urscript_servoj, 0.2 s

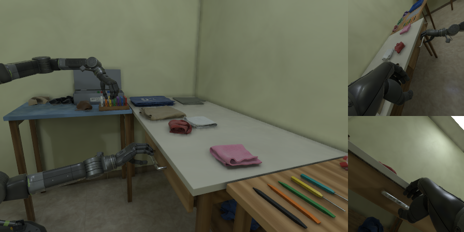R joints 30 3 -10 74 54 12 -48, 711 -177 737, 89 1 -45, 45 0 89, 37, tips 15 21 124, 21 73 125, 4 73 125, -12 73 121, -28 76 109. L joints 118 56 -104 82 120 -55 -31, 602 267 928, 5 -7 -100, -63 77 -9, 25, tips 15 -27 124, 21 -67 125, 4 -67 125, -12 -67 122, -28 -69 109. Torso joints 173. Base. Camera 498 -939 1139, 39 88 -26, 92 -39 4
servoj([0.5208, 0.0569, -0.1800, 1.2832, 0.9454, 0.2046, -0.8424]) # right
rq_move(157) # right
set_thumb([0.015, 0.021, 0.124]) # right
set_index([0.021, 0.073, 0.125]) # right
set_middle([0.004, 0.073, 0.125]) # right
set_ring([-0.012, 0.073, 0.121]) # right
set_little([-0.028, 0.076, 0.109]) # right
servoj([2.0580, 0.9723, -1.8123, 1.4378, 2.0944, -0.9520, -0.5394]) # left
rq_move(189) # left
set_thumb([0.015, -0.027, 0.124]) # left
set_index([0.021, -0.067, 0.125]) # left
set_middle([0.004, -0.067, 0.125]) # left
set_ring([-0.012, -0.067, 0.122]) # left
set_little([-0.028, -0.069, 0.109]) # left
set_torso([0.173])
set_base([0.000, 0.000, 0.0000])

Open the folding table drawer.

servoj([0.5430, 0.0684, -0.2013, 1.2475, 0.9440, 0.2257, -0.8202]) # right
rq_move(188) # left
set_middle([0.004, -0.067, 0.126]) # left
